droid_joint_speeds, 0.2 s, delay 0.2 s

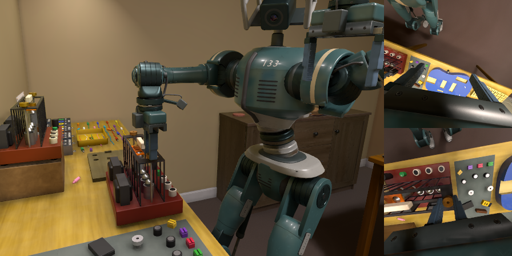R joints 88 17 -85 88 -92 95 -104, 469 -23 185, 0 0 -100, 10 100 0, 23. L joints 23 126 11 123 -42 99 -148, 252 332 408, 0 0 -100, 0 100 0, 110. Torso joints 419. Base. Camera 767 612 437, -54 -80 -25, -83 56 2

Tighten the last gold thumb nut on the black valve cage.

[-0.02, 0.00, 0.02, 0.00, -0.02, 0.02, 1.94, 1.00, 0.00, 0.00, 0.00, 0.00, 0.00, 0.00, 0.00, 0.00, 0.000, 0.000, 0.000, 0.00]
